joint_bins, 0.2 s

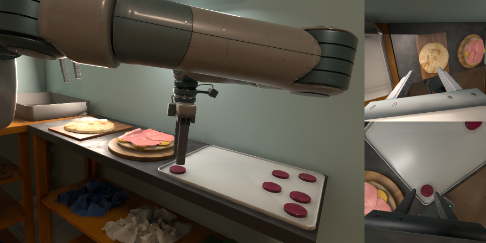R joints 78 70 -86 132 -98 86 -56, 440 -344 52, 2 2 -100, -88 -47 -2, 62. L joints 105 44 -100 76 -65 88 20, 684 291 225, -6 -26 -96, -21 -94 27, 80. Torso joints 652. Base. Camera -198 -564 307, 92 32 -22, 34 -94 8

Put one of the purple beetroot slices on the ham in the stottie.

127 127 127 128 127 129 129 124 128 128 128 128 128 128 128 159 128 128 128 128
